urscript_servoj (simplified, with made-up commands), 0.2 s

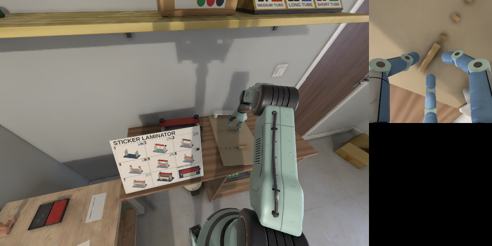R joints 31 53 69 3 54 -22, 526 -328 50, -2 0 -100, 98 -19 -2, 41, tips 0 -28 147, 25 14 147, -25 15 147. Torso joints 312. Base. Camera 46 189 715, 67 -19 -72, -27 -96 0
servoj([0.5460, 0.9300, 1.2121, 0.0455, 0.9477, -0.3773])
rq_move(181)
set_thumb([0.000, -0.028, 0.147])
set_index([0.025, 0.014, 0.147])
set_middle([-0.025, 0.015, 0.147])
set_torso([0.312])
set_base([0.000, 0.000, 0.0000])

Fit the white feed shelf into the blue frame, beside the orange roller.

servoj([0.5480, 0.9605, 1.2013, 0.0468, 0.9267, -0.3803])
set_middle([-0.024, 0.015, 0.147])
